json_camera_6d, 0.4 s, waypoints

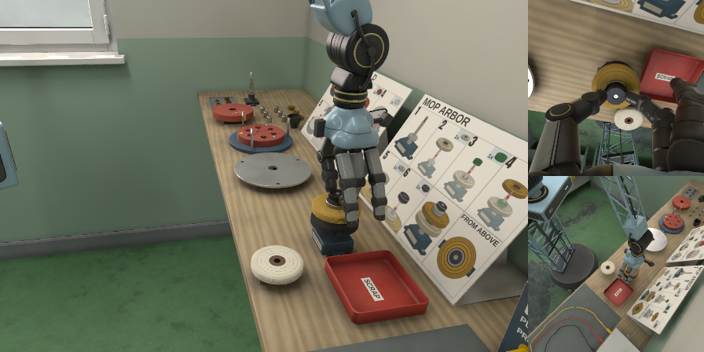R 150 27 804, -3 89 45, 36 43 -83, 29, tips 0 -27 175, 30 98 175, 0 25 178, -30 99 175. Base. Camera 1372, 2 -89 -45
{"arm": {"position": [0.150, 0.027, 0.804], "rotation": [0.934, -0.138, 0.330, 0.357, 0.432, -0.829], "gripper": 0.029, "thumb": [0.000, -0.027, 0.175], "index": [0.030, 0.098, 0.175], "middle": [0.000, 0.025, 0.178], "ring": [-0.030, 0.099, 0.175]}, "base": [0.000, 0.000, 0.000]}

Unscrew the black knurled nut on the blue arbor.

{"arm": {"position": [0.149, 0.027, 0.804], "rotation": [0.275, -0.431, 0.860, 0.961, 0.149, -0.233], "gripper": 0.014, "thumb": [0.000, -0.019, 0.172], "index": [0.030, 0.094, 0.176], "middle": [0.000, 0.011, 0.173], "ring": [-0.030, 0.097, 0.176]}, "base": [0.000, 0.000, 0.000]}
